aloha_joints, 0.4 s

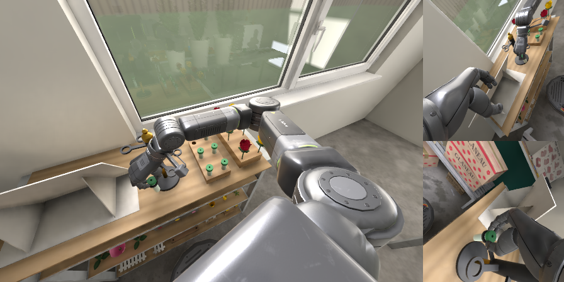R joints 75 37 -82 119 74 -57 -12, 372 -10 135, 22 -2 -97, 0 100 -2, 22, tips 15 25 124, 24 62 126, 6 63 125, -10 43 56, -22 42 51. L joints 108 80 -62 117 116 -90 2, 313 299 402, 0 0 -100, -71 71 0, 46, tips 15 -16 124, 24 -77 125, 6 -78 125, -10 -40 66, -21 -39 59. Torso joints 376. Base. Head -35 47. Camera 57 -45 588, 56 -40 -73, -58 -82 0
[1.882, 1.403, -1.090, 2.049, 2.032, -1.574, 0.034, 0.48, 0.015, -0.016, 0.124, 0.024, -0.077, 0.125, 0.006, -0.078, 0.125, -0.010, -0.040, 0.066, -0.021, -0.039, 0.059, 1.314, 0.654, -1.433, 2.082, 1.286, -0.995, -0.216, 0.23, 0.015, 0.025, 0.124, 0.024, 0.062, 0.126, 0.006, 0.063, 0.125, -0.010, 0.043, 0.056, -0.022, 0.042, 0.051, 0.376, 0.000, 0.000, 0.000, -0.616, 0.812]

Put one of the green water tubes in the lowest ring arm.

[1.882, 1.402, -1.090, 2.050, 2.031, -1.573, 0.035, 0.49, 0.015, -0.016, 0.124, 0.024, -0.077, 0.125, 0.006, -0.077, 0.125, -0.010, -0.040, 0.066, -0.021, -0.040, 0.059, 1.295, 0.654, -1.443, 2.077, 1.265, -0.981, -0.221, 0.08, 0.017, 0.035, 0.122, 0.023, 0.056, 0.124, 0.006, 0.060, 0.123, -0.011, 0.042, 0.057, -0.022, 0.042, 0.051, 0.376, 0.000, 0.000, 0.000, -0.616, 0.812]
